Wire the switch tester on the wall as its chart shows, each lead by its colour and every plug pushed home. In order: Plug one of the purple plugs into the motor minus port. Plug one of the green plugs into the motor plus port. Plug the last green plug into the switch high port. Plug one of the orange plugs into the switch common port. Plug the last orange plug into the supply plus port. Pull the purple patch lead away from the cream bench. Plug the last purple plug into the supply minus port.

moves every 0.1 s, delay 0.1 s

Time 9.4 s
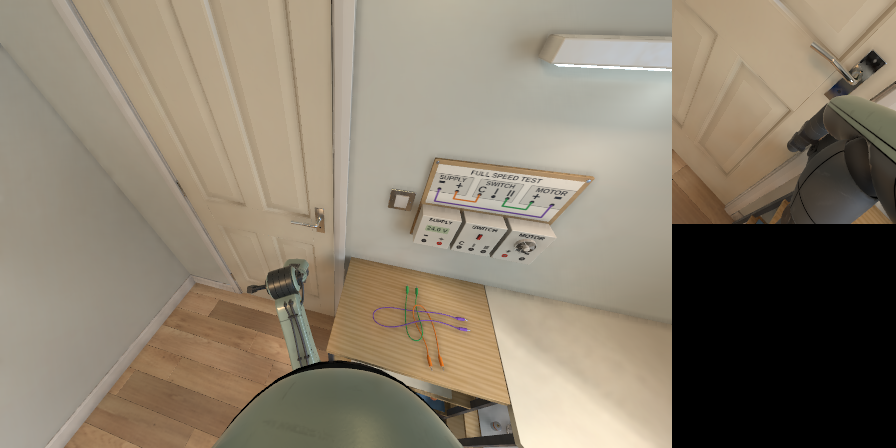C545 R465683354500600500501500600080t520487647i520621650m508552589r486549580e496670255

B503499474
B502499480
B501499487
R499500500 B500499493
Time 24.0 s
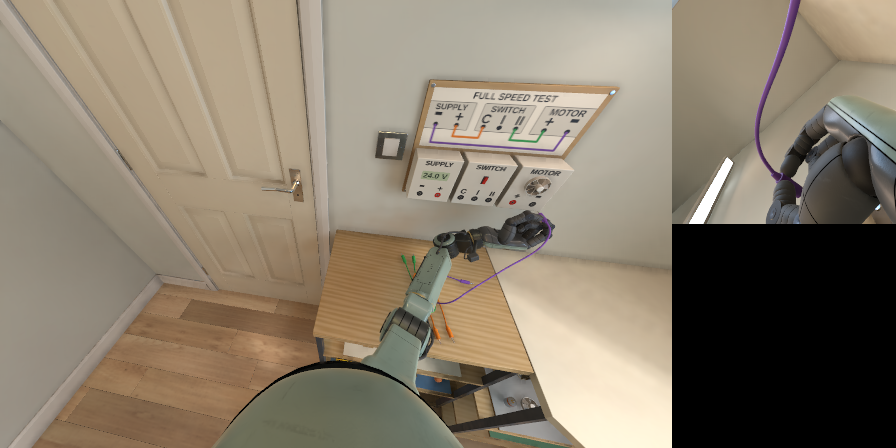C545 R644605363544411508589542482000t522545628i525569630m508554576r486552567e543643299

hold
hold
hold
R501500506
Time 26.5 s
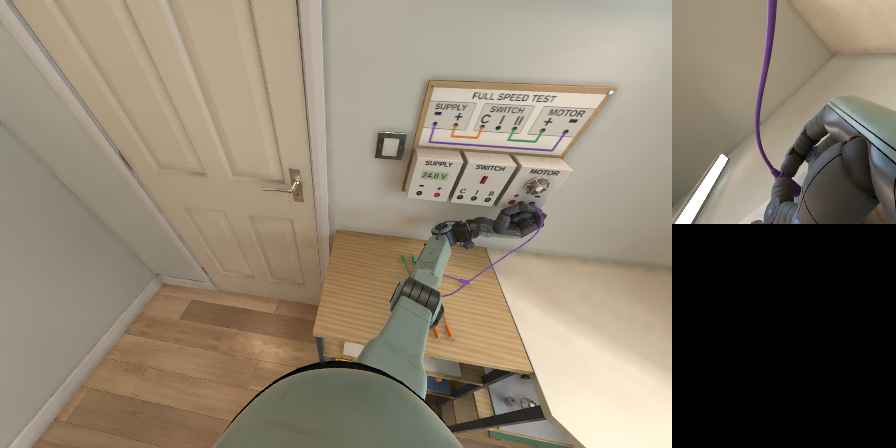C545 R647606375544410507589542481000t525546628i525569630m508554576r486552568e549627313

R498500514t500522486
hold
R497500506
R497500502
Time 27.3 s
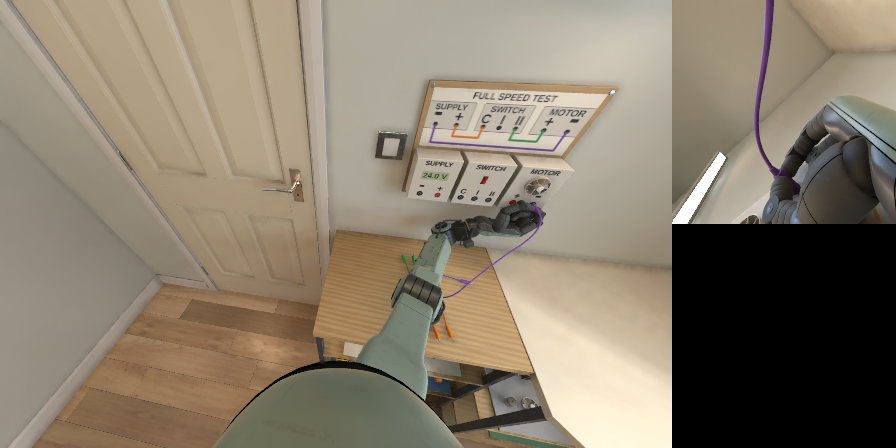C545 R647606376544411507589542482000t526546628i524569631m508554575r486552567e549626313

hold
R498500501t500517490i504482489
R499501499t500506497i501493497
R498503498t500499500i500499500
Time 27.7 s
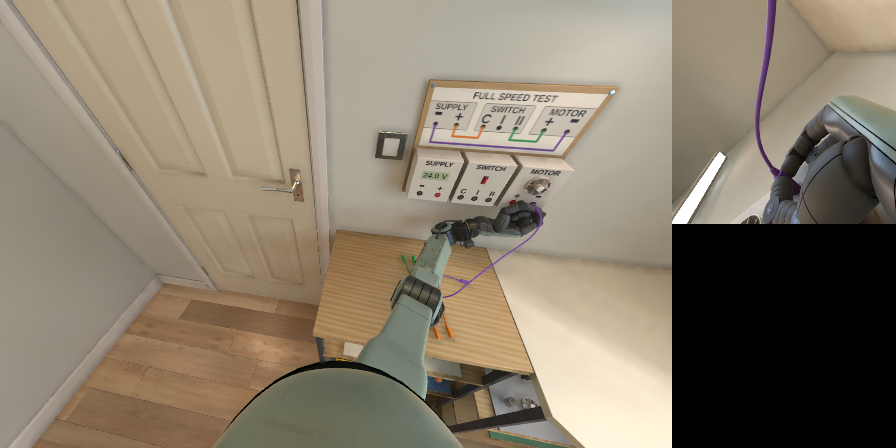C545 R647606376544411508589542482000t526546628i524569631m508554575r486552567e549627312

R495505497i500501500
R488509496t501499499
R479513495i500501499
R468512495t500497500i500502499m500500501r500500501
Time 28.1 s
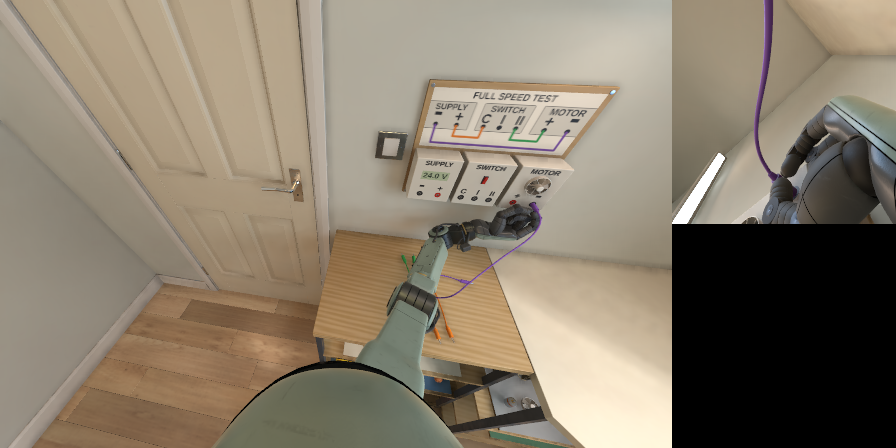C545 R643609374544411508589542482000t526545628i524571631m508554575r486552567e546631310

R462509494t498492501i499506500m500499506r500498505
R461504491t497492501m500499507r500497508
R464502486501500500500t497498501i500500499m500500507r500497508
R472504483505499500500t498501500i500498500m500500507r500499507
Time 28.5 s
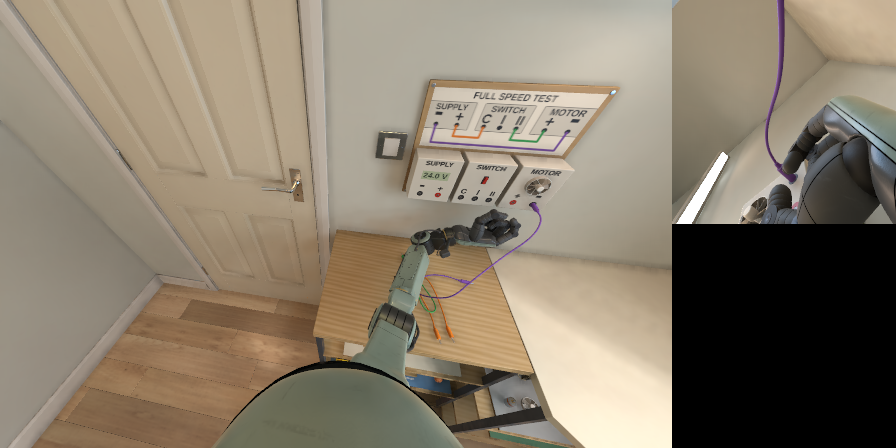C545 R627612371545411508589543482008t524538629i523576631m508553581r486549573e536644303

R480507483511497501500m500500506
R484509489520494504500m500500503r500500503
R485509495527491506500i500499500m500500502
R484509498531490506500m500500502
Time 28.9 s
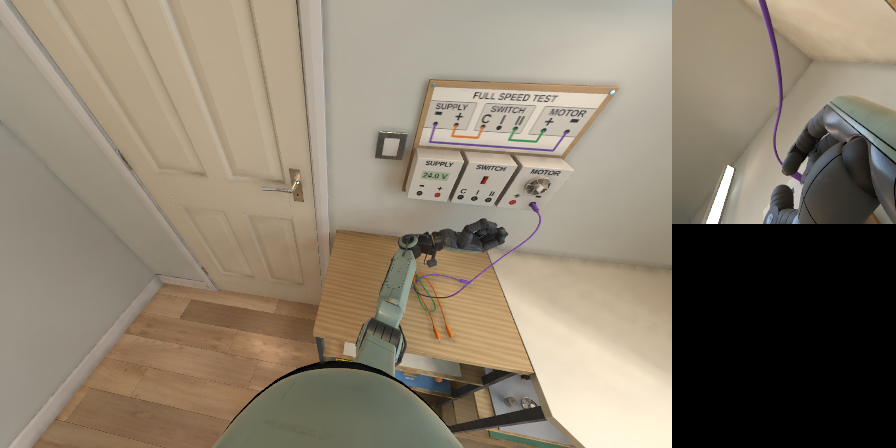C545 R618616364549413492587549499005t523540628i524574631m508553587r486548579e528651296

R483509499532491506500
R483509500531492507500
R484509501531492507500
R484510502532493507500
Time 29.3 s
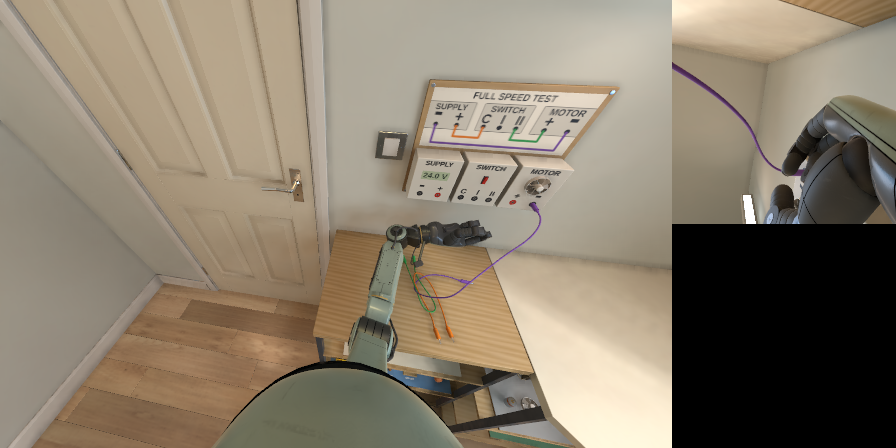C545 R612621362561431461579550535004t523540628i524573631m508553589r486548579e523652298

R483509502532494507500
R483509502532495508500
R484510501532495508500
R484509501531496508500
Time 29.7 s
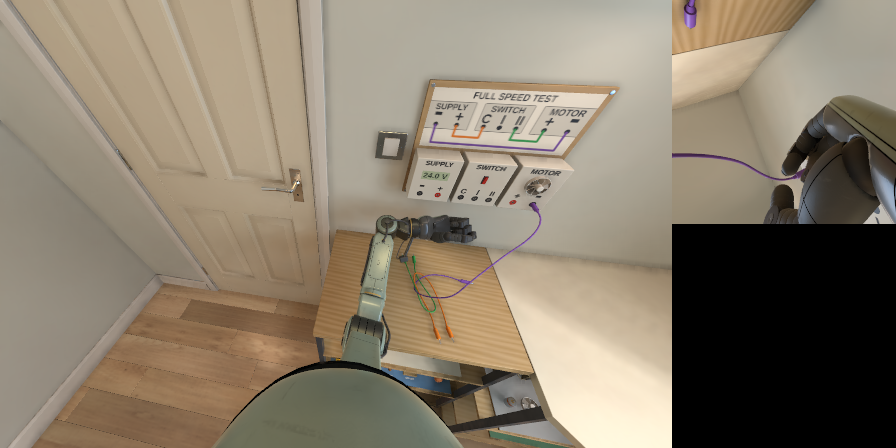C545 R605627362572463441570534563004t523540628i524573631m508553589r486548579e519652299

R484509501531497509500
R484510502532498509500
R484511502532499510500
R484511502531500511500
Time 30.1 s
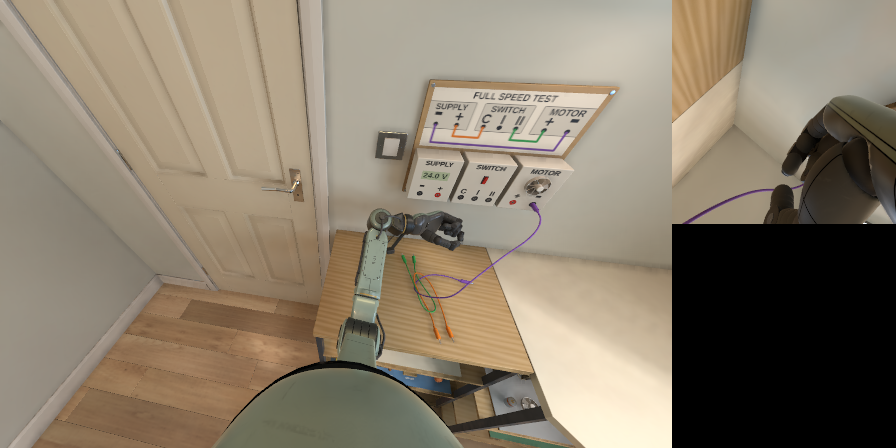C545 R598633363577504436563508577004t523540628i524573631m508553589r486548579e516653298

R484511502531501511500
R484512502531502511500
R483512502530503512500
R483513502530504514500
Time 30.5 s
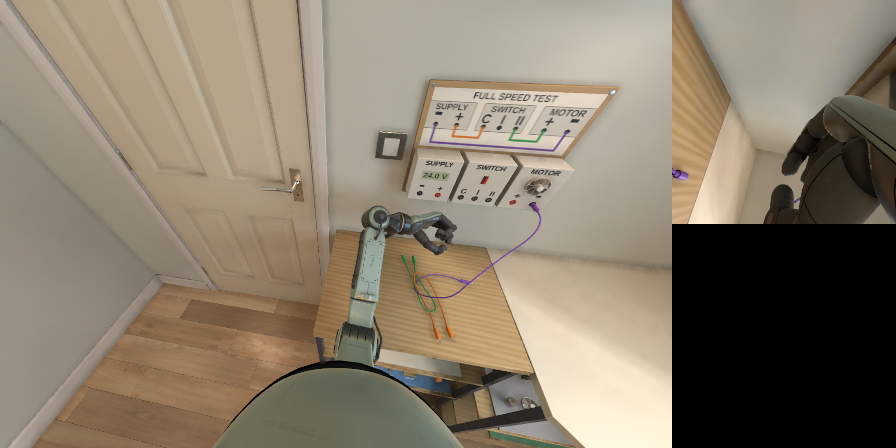C545 R590640364572546447565483574004t523540628i524573631m508553589r486548579e514655296

R483514502529505515500
R483515502528506516500
R483516503527508517500
R483517503526509518500
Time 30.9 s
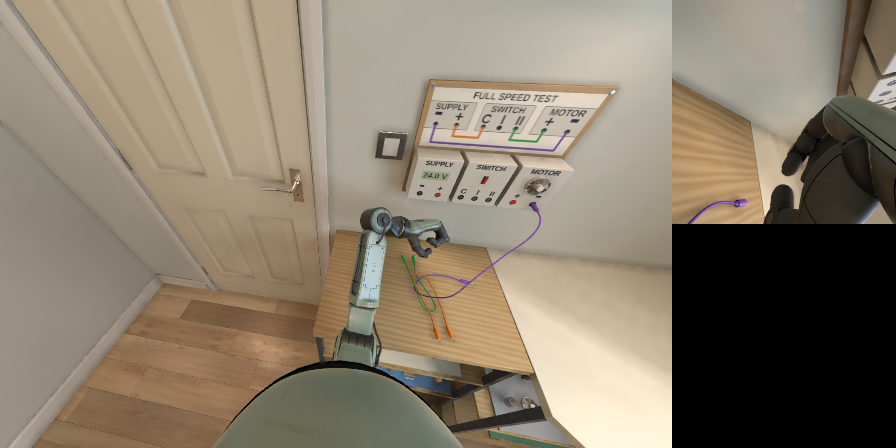C545 R582648366553579471576470557004t523540628i524573631m508553589r486548579e514657293

R483518504525510519500
R482519504524512520500
R482519504521514521500
R484519504518514520500
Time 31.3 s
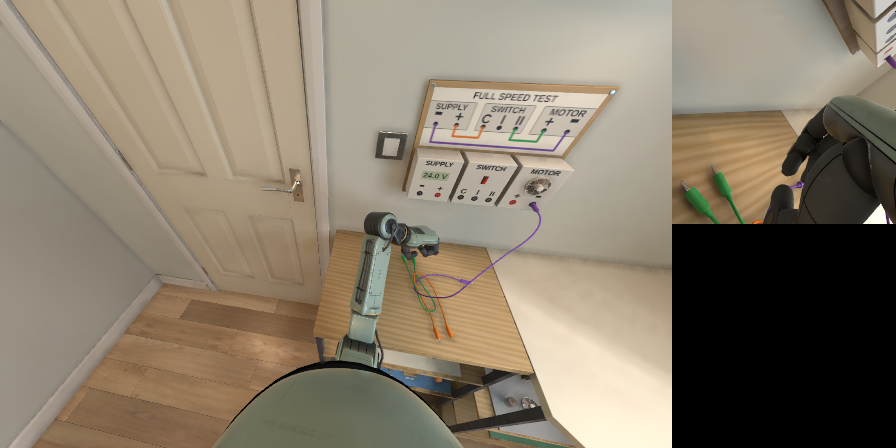C545 R572657369524597498592478532004t523540628i524573631m508553589r486548579e514658290

R487518504514513518500
R489518504509510514500
R492516504505506509500
R495510502503503504500
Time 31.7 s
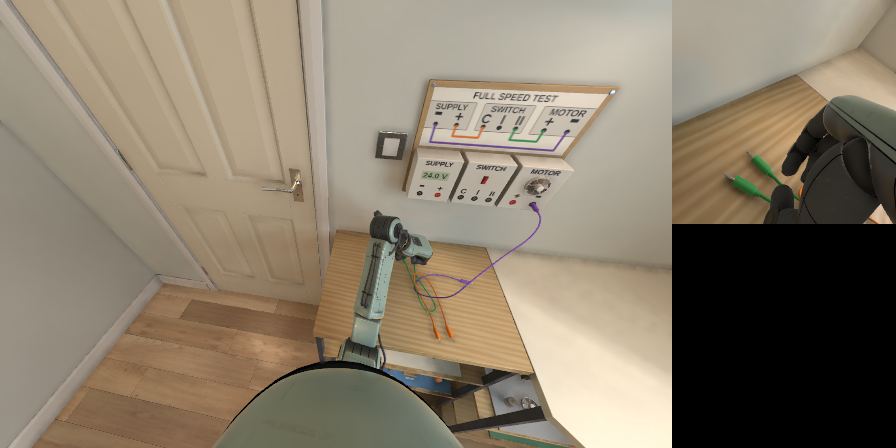C545 R566665372501599514599497513004t523540628i524573631m508553589r486548579e515659288

hold
R500500500
hold
R501501501
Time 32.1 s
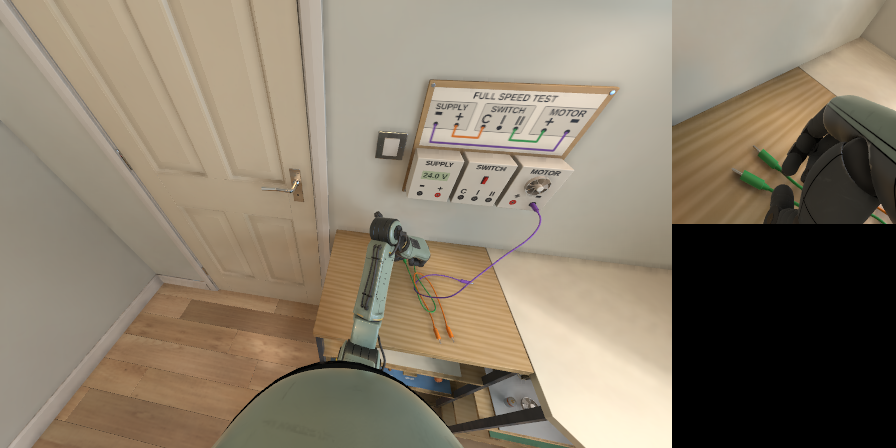C545 R565667372499599516599499511004t523540628i524573631m508553589r486548579e515660287

R502504506500499498500
R504509512500498495500
R503513512500498494500
R502517509501498494500
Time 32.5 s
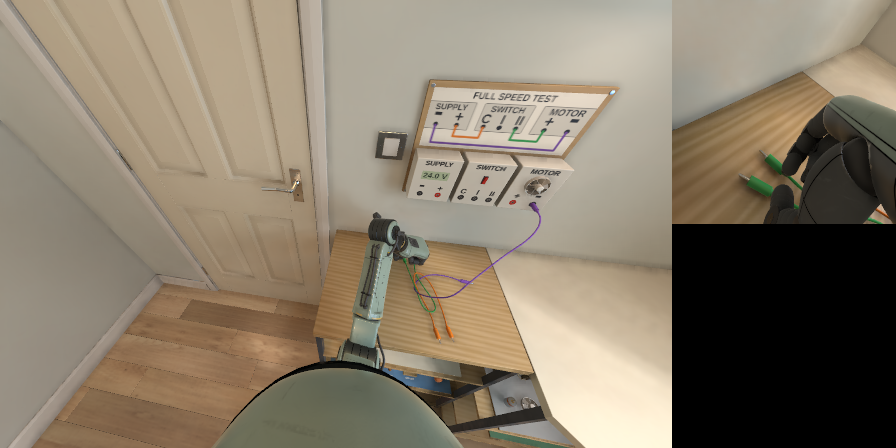C545 R566670376504599516599494513004t523540628i524573631m508553589r486548579e515660287

R501518505501499495500
R501515501
R500510500
R500506500500500501500
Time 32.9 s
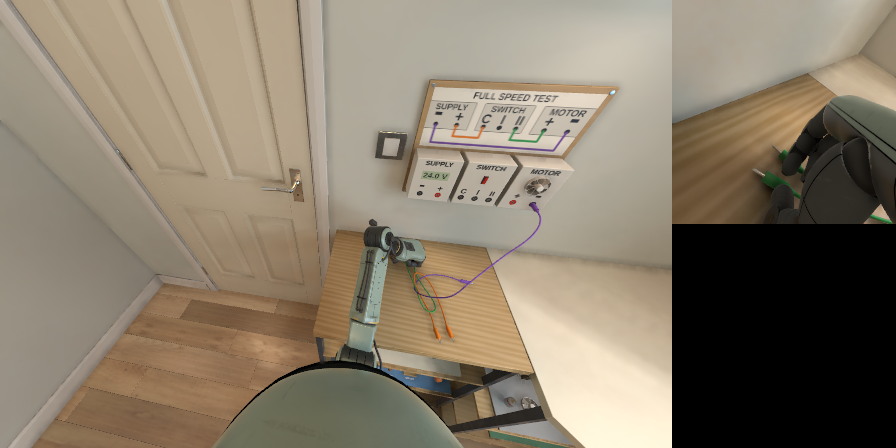C545 R567677377509598516598489514004t523540628i524573631m508553589r486548579e513661284

R497503499500499503500
R495502499499500505500
R494504499499500506500
R494504499499500507500
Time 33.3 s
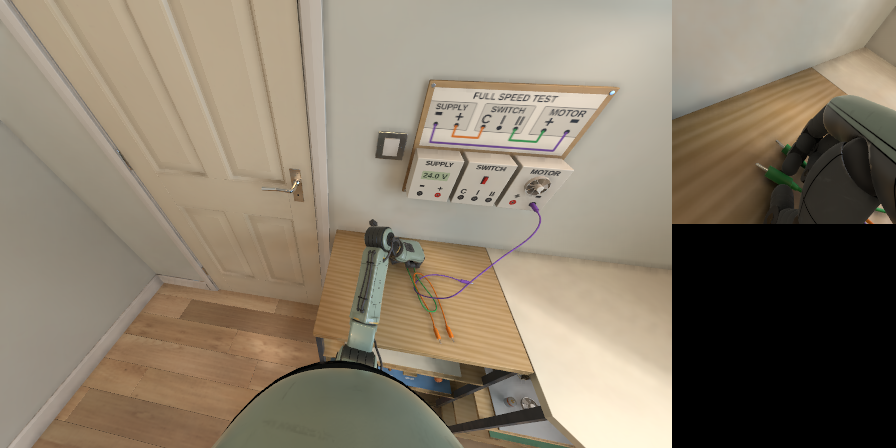C545 R565678377504599516599494515004t523540628i524573630m508553589r486548579e514661285

hold
hold
hold
Ri500498500
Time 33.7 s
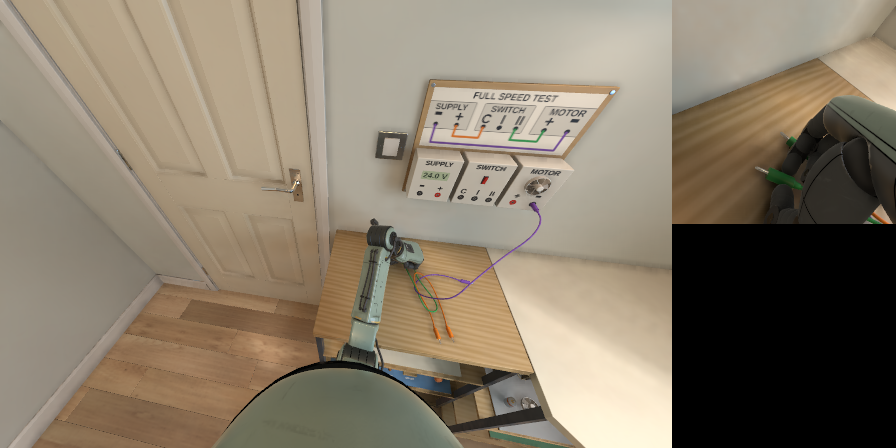C545 R564679377499599515599499515004t523540628i524573631m508553589r486548579e514661285

Rt500504500i501495500
hold
Ri501495500
Rt500500499i500499499
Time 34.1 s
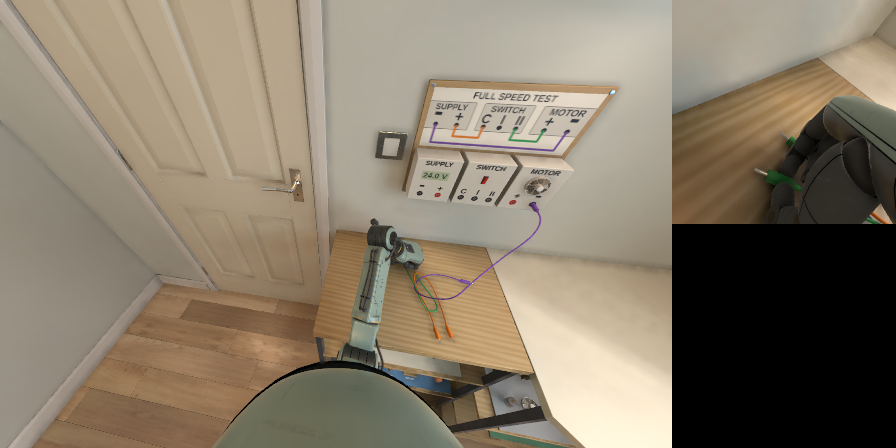C545 R564679377499599515599499515000t523542629i525569631m508553589r486548579e514661285

Rt500503498i500495497m500499498r500500498
R499501500t500507496i501493495m500500496r500500496
Rt501509496i502492496
R500500500t501509496i501492496m500500496r500500496
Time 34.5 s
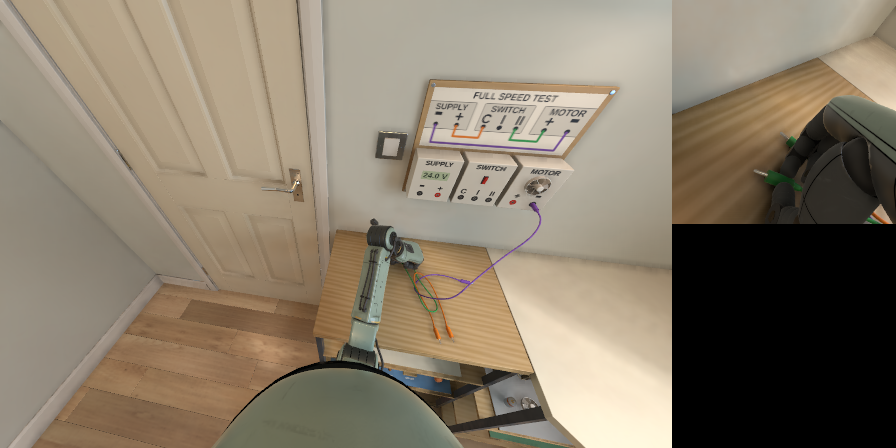C545 R564679377499599515599499515000t522543628i525567629m508553586r486548577e514661285

Rm500500496r500500497
Ri501492497r500500497
Rm500500496r500501497
Rm500500496r500501497
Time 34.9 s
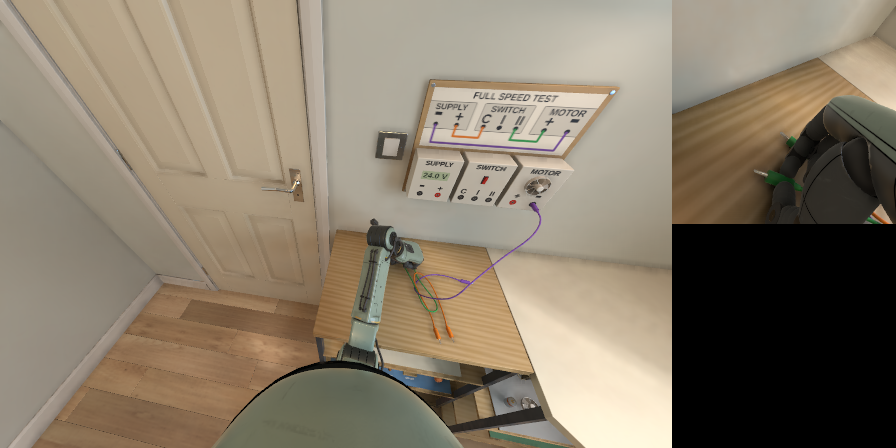C545 R564679377499599515599499515000t522543628i525567630m508553582r486548573e514661285

R500499500
R500495500m500500497r500501497
R501489499m500501497
R504479498
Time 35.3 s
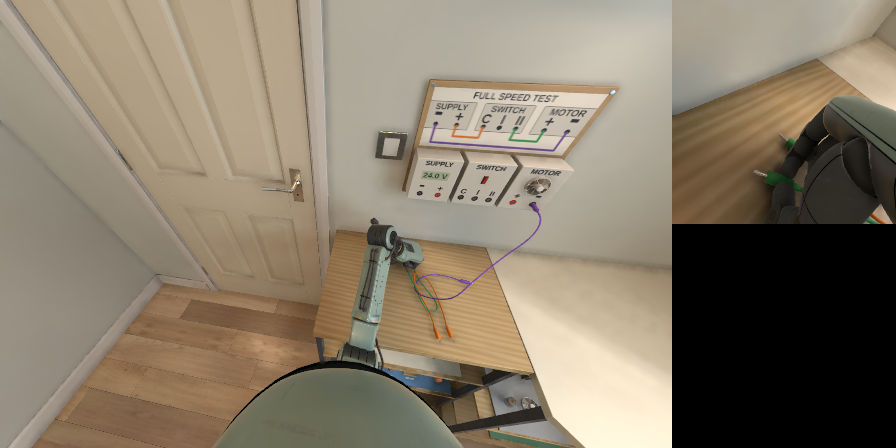C545 R564677377499599515599499515000t522543628i525567630m508553578r486550569e514661285

R508470495499500498500r500502498
R515460490499502491500
R522453485500504483500
R527453481500505478500
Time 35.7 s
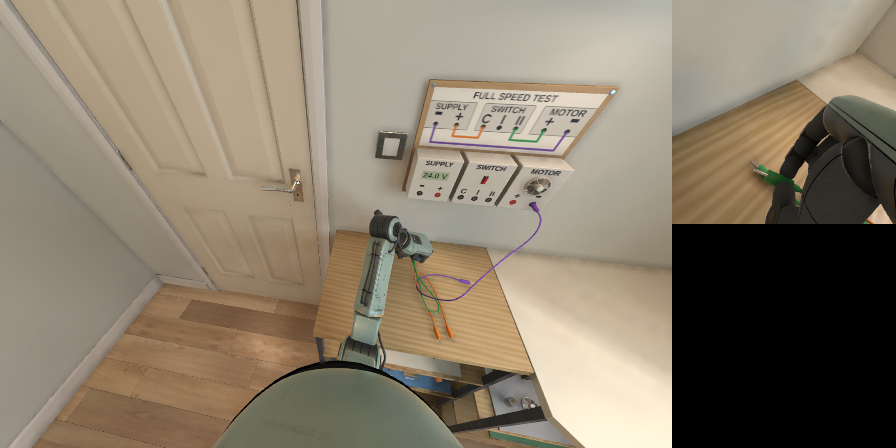C545 R569662373509598515599489513000t522543628i525567630m508554576r486552567e515659289

R531457479500506475500
R534460478500507474500
R536462477500507473500
R538465477500507472500
